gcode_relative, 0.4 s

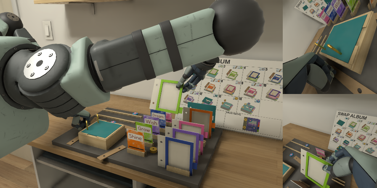R 517 -279 232, -22 64 -74, 96 -1 -29, 0, tips 13 34 104, 18 45 105, 3 44 104, -10 40 102. L 420 76 30, 1 0 -100, -93 38 -1, 0, tips 17 -37 67, 15 -38 104, 5 -36 62, -8 -34 56. Base. Camera -209 -526 470, 83 45 -33, 47 -88 -3

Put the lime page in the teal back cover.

T1 G91 G1 X-14.1 Y58.7 Z-19.6 A-0.8 B16.0 C-0.7 S0.0
